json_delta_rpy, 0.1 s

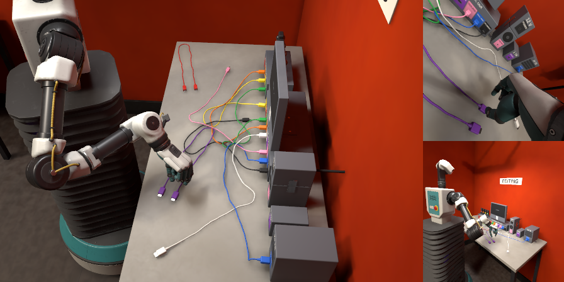R 268 -420 64, -15 -20 -97, 81 -58 -1, 17, tips 14 24 124, 15 70 125, 6 43 74, -10 40 66, -21 39 60. Base. Camera 132 -1192 1089, 21 65 -73, 95 -31 0

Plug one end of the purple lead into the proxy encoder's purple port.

{"arm": {"position": {"x": -3.6, "y": -1.8, "z": -9.1}, "grip": 0.19}}
